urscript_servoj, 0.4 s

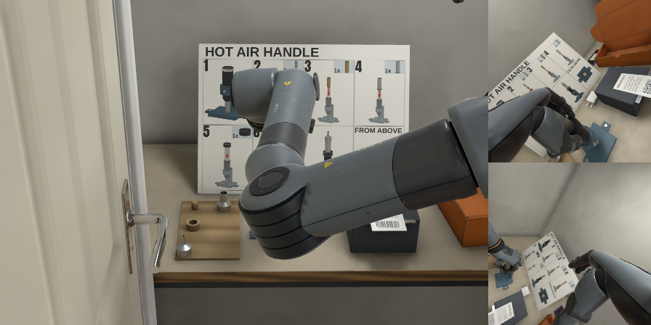R joints 91 59 -53 107 -105 95 -115, 503 -38 476, 0 0 -100, 100 0 0, 96, tips 17 -13 122, 29 106 123, 6 107 125, -18 107 121. L joints 37 53 -43 99 74 -55 -18, 602 162 149, 0 0 -100, -55 84 0, 32, tips 18 -22 123, 26 -70 125, 6 -71 124, -13 -42 57. Torso joints 764. Camera -388 891 909, 72 -46 -52, -55 -84 -1
servoj([1.5966, 1.0283, -0.9304, 1.8607, -1.8374, 1.6628, -2.0106]) # right
rq_move(0) # right
set_thumb([0.017, -0.013, 0.122]) # right
set_index([0.029, 0.106, 0.123]) # right
set_middle([0.006, 0.107, 0.125]) # right
set_ring([-0.018, 0.107, 0.121]) # right
servoj([0.6482, 0.9308, -0.7560, 1.7237, 1.2901, -0.9641, -0.3087]) # left
rq_move(171) # left
set_thumb([0.018, -0.022, 0.123]) # left
set_index([0.026, -0.070, 0.125]) # left
set_middle([0.006, -0.071, 0.124]) # left
set_ring([-0.013, -0.042, 0.057]) # left
set_torso([0.764])

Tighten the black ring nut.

servoj([1.5958, 1.0267, -0.9316, 1.8554, -1.8379, 1.6610, -2.0146]) # right
servoj([0.8929, 0.7439, -0.7693, 1.2546, 1.7300, -1.4154, -1.3123]) # left
rq_move(211) # left
set_thumb([0.018, -0.040, 0.119]) # left
set_index([0.025, -0.062, 0.123]) # left
set_middle([0.006, -0.063, 0.122]) # left
